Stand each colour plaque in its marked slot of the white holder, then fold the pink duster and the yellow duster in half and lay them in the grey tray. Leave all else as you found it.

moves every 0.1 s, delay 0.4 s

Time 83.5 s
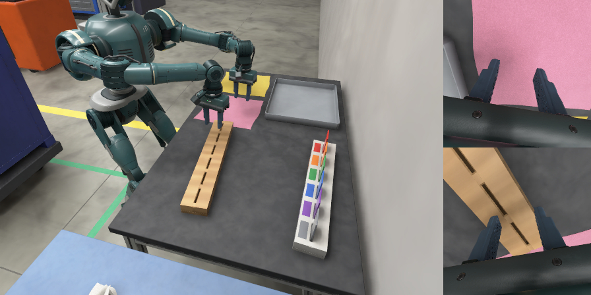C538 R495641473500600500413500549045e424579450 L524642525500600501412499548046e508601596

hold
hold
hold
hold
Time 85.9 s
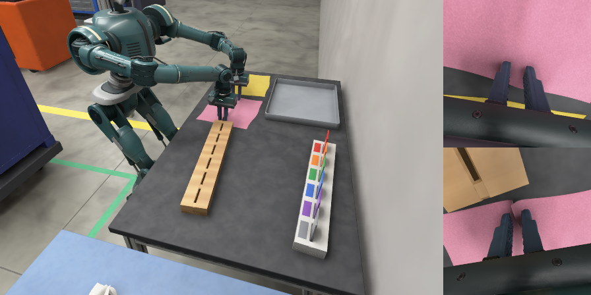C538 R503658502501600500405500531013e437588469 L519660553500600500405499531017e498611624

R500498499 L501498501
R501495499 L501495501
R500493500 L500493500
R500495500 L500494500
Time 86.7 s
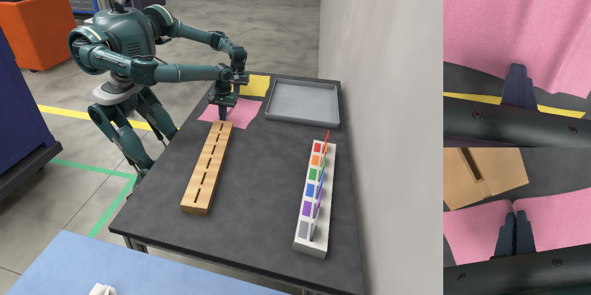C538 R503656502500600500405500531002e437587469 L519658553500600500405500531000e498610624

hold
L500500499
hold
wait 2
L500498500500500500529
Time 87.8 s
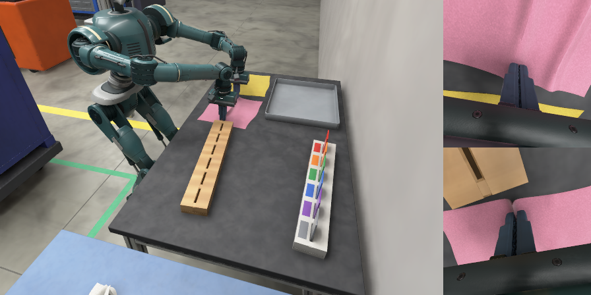C538 R503656502500600500405500531002e437587469 L519657553500600500405500531005e498610624

L500513500
L500511500500500500497
L500507500
R500500500 L500505500500500500490
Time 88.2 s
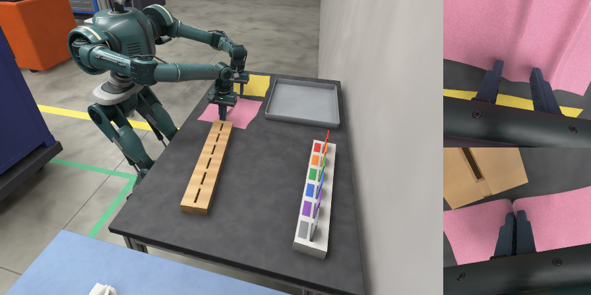C538 R503656502500600500405500531002e437587469 L519657553500600500405500531041e498609624

L501505500500500499490
L500505500500500500490
L500505500500500500490
L501505500500500499490
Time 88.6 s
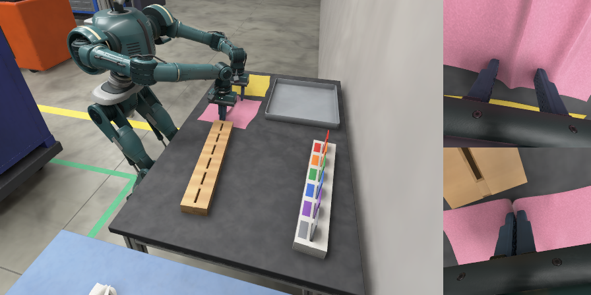C538 R503656502500600500405500531002e437587469 L519660553500600500405499531044e498611624

L501505500500500499490
L501505500500500500490
L501505501500500500490
L501505501500500500490
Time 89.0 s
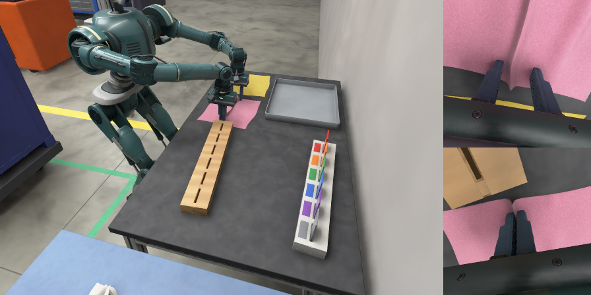C538 R503656502500600500405500531002e437587469 L519660552500600500405500531036e498611624

L501503501500500500491
L501500501500500500492
L501497501500500499494
L500495501500500499495
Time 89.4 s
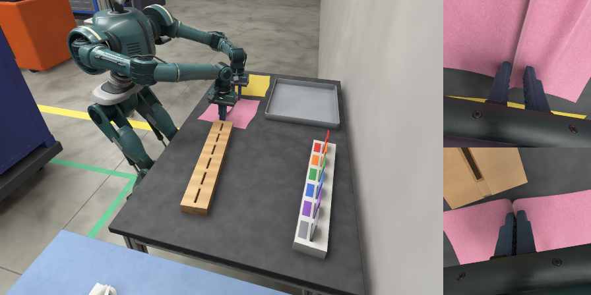C538 R503656502500600500405500531002e437587469 L519660552500600500405500531016e498611624

L501498501
hold
hold
R500490500 L500490500
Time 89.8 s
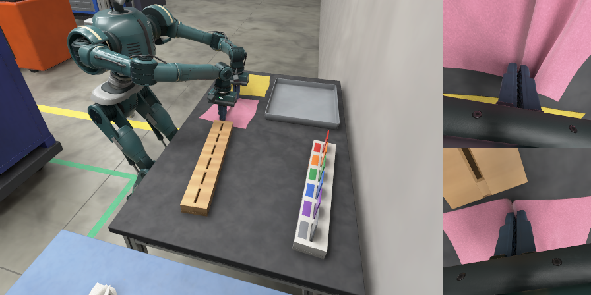C538 R503656502500600500405500531002e437587469 L519658552500600500405500531003e498610624

R500479500 L500479500
R500470499 L500469500
R500465499 L500465501e505482500
R500464500 L499464500e506475500
R500463500 L499463500e506468502
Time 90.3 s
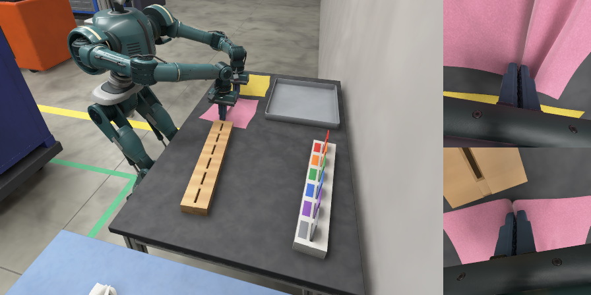C538 R503654502500600500405500531002e437586469 L519657552500600500405500531003e498610624

R500463499 L500463500e505465502
R500463499 L501464500e504465499
R504465496 L504465497e503469494
R508468491499501499500e501493504 L508467491499500500500e501472490
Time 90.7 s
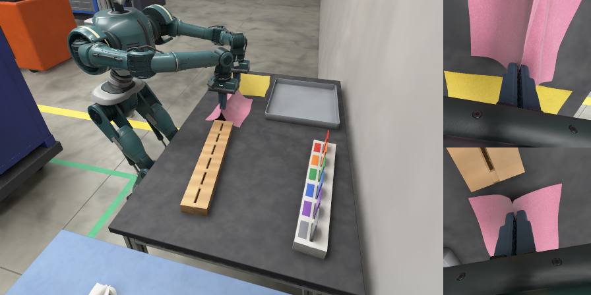C538 R503640502500600500405500531002e436579468 L519642552501600500405501531003e501602624

R513477483497503495500e497487501 L517476482498503495500e501478485
R518486476496505490500 L527485474496505490500
R523493471495506487500 L534493467495506487500
R527498467494507486500 L538497462495507486500
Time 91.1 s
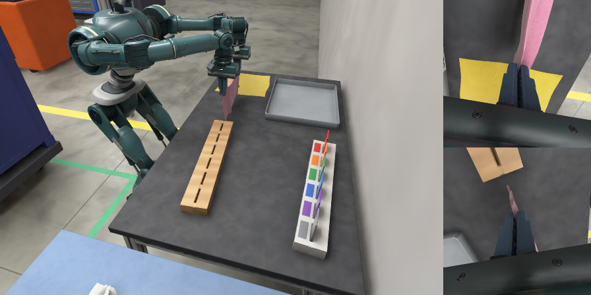C538 R504623501500600500405500531002e436571469 L520626552501600500405500531003e502587623

R529500465494507486500 L540500460495507486500
R527501467495506487500 L538500462494506487500
R522501473496505490500 L531500470495505489500
R515501481497504493500 L522500479497504492500
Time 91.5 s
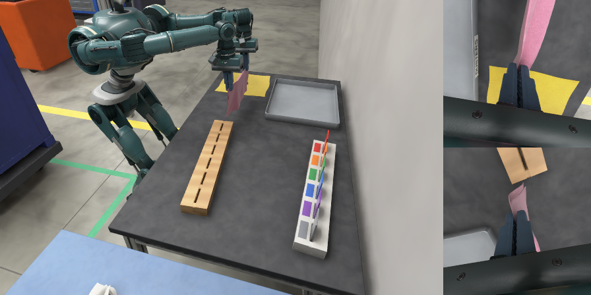C538 R511616492513599495408514537002e434567469 L530618541512599494408513537003e503580614

R508500491498502496500 L512501489498502495500
hold
hold
hold
